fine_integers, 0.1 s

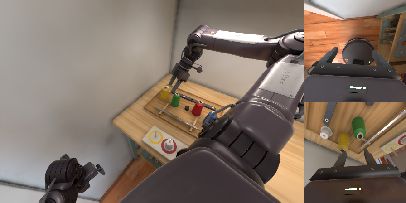R 413 -501 975, 21 30 -93, -82 58 0, 55. L 365 84 771, 0 0 -100, 0 -100 0, 110. Base. Head -43 45. Camera 112 -59 1375, 51 -48 -71, -68 -73 0
41324,-50150,97507,-12843,24841,2511,5505,36516,8394,77123,-31392,-2,23,11000,0,0,0,-7515,7865

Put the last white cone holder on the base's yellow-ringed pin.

44789,-53170,96908,-11856,25264,2224,5505,36531,8398,77114,-31391,-2,36,11000,1,-6,-1,-7495,7853
